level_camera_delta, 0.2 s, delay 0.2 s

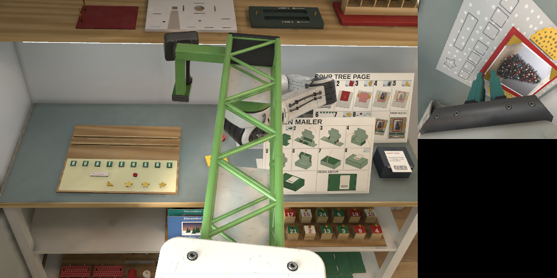R 312 1390 1541, 0 100 0, -75 0 66, 16. Base. Camera 2225, 2 69 72, 100 -3 0

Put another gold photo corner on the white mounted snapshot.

R500515499500500500515 B500500500
